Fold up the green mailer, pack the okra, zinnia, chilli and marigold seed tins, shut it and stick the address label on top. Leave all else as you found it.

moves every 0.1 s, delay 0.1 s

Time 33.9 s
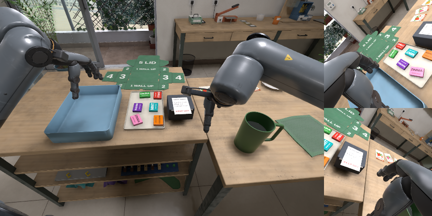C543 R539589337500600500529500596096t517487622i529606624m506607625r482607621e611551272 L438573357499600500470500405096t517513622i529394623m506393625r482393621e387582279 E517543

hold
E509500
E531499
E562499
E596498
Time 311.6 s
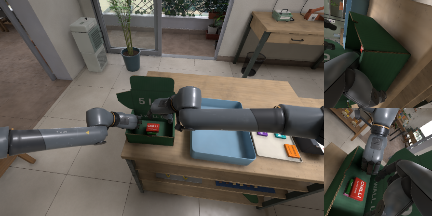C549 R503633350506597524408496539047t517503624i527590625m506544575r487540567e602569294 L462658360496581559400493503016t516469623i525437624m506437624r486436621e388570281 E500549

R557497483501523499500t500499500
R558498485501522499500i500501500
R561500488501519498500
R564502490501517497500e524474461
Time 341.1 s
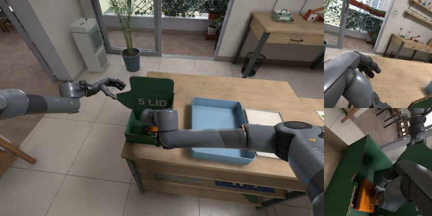C549 R489648354518591537412498547000t516539623i524549623m506552624r487552621e585587298 L449632392585552492488504401073t516498624i528409625m506409625r483409621e404559300 E500549

Rt501504499 L514502494496499497500i500498500r500498500
L505502488498500499500
Rt501503499 L500502480
Ri500504502 L500501473
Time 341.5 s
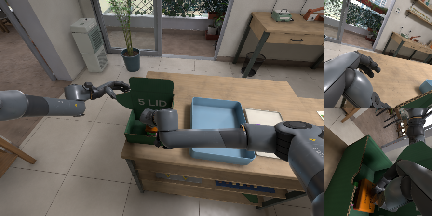C549 R489648354518591537412498547000t516539623i524549623m506552624r487552621e585586298 L453632386586550491490500401075t517499624i528407625m506407625r483407621e400556297 E500549

L505500471499504498500t500501500
L510499475499507496500
L508500486499506497500t500506499
L503501496
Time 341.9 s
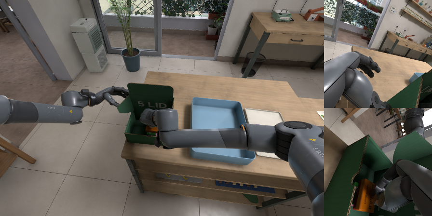C549 R490648354518591537412498547000t515539623i524549623m506552624r487552621e586586298 L456631376587547486484501401071t516495624i528407625m506407625r483407621e396554294 E500549

Rt501503499 Lt501507499
L501502501
Ri500505502 L501502500501500500500
L506501494506502498500t501505499
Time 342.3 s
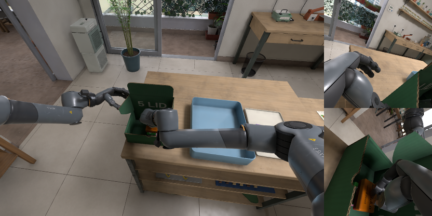C549 R490648354518591537412498547000t515539623i524549623m506552624r487552621e586586298 L456631375587547485482501402075t517499623i528407625m506407625r483407621e396554294 E500549

L510501488512504497500
Rt500503499i500506502 L513500485515505496500
L514498486514505496500t500497500i500503500m500502500r500503500
L519495489508507497500t500492501
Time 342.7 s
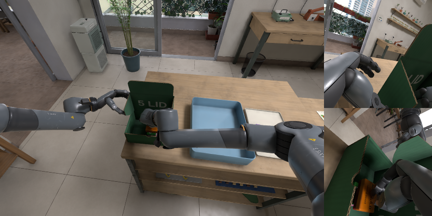C549 R490648354518591537412498547000t515539623i524549623m506552624r487552621e586586298 L460631370588546488477519404079t517503623i528407625m506407625r483407621e393558291 E500549

Rt501502499 L523492493502509497500t500484502i499508501m500504500r500505500e508497509
L520491498498507498500t502474499i499514500m500508499
L514492501496505499500t502473498i499515500m500509500r501506500
L511493503496504499500t502475496i499514499m500508499
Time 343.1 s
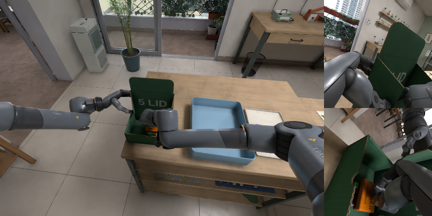C549 R489648354518591537412498547000t515539623i524549623m506552624r487552621e585587298 L469627367588543479467522408046t517480623i527419625m506415624r484413621e395557293 E500549

L510493503496504499500t501489498i500508499m500504500
L510493504496504499500t501492498i499512498m500511499r500505500
L509494504496504500500t500499500i500507499m500508500r500505500
L507495504496503500500t500501500i500500501m500501500r500501500
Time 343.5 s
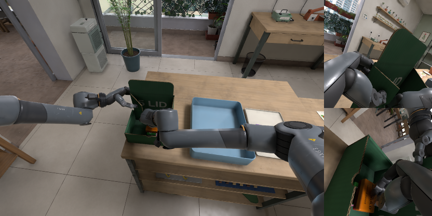C549 R490648354518591537412498547000t515539623i524549622m506552624r487552621e586587298 L472624367587541472463517409027t517469622i526428624m506423624r484418621e398556296 E500549

L505496504496501500500t500499500i500496501m500495500
L504498505496500500500t501500500i500496501m500493500r500497500
L504499506496500500500t500497500i500500499m500499500r500501500
L503500506496500501500i500501500m500502500r500502500
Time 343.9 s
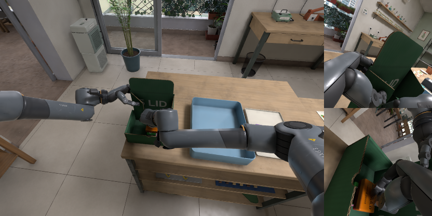C549 R490648354518591537412498547000t515539623i524549622m506552624r487552621e586587298 L474622368587539468461512409032t517471622i526425625m506420624r484417621e400555298 E500549

L503500505496500501500t500506502m500502501
L503500505496500500500m500504501r501507500
L503500505496500500500m500506501r501512500
L501500505496500501500t501500500i500501500m500501500r501510500
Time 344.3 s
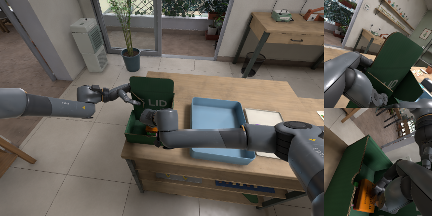C549 R490648354518591537412498547000t515539623i524549623m506552624r487552621e586587298 L475622370586537466461507408035t516476624i526426625m506424625r485422621e402554299 E500549

L501501505497500501500t501486497i499508498m500501499
L501501504497500500500t503474492i499514496m500503498
L501501504497500500500t504467488i498519495m500507498
L500501504t503476490
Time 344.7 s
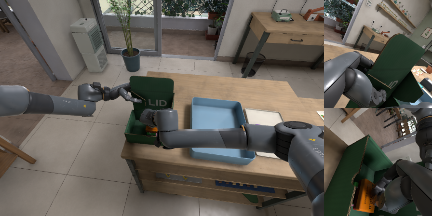C549 R489648354518591537412498547000t515539623i524549623m506552624r487552621e585587298 L476621371586536464461502408016t518463621i525433623m506427623r485430621e403553300 E500549

L499501504498500500500t501485494i499515496m500507499r500503500
L499501504497500500500i499517495m500505499r500504500
L499502505497500501500t501485494i499518494m500505499r500504500
L499502505497500501500t502482492i499518494m500504499r500504500
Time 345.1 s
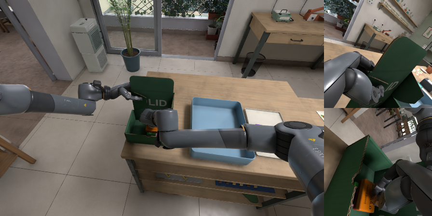C549 R490648354518591537412498547000t515539623i524549623m506552624r487552621e585587298 L476621372586535463461498408007t518459620i525436623m506435622r486433621e404553301 E500549

L499502504497500500500r500503500
Lt502481492i499519494m500503500r500503500
Lt502480492
Li498519493m500503499r500502500
Lt502479491i498520493m500504499r500502500
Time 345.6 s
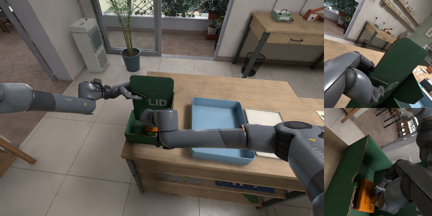C549 R490648354518591537412498547000t515539623i524549623m506552624r487552621e585587298 L476621372586534462461496408005t517459621i525437624m506438622r486437621e405553302 E500549

R504512499 L500503502
R503502499 Lt502478490i498521492m500505498r500502500
R501490497
R497482490t501507498i500501500m500498499
R495479482t503519492i499491495m500495497
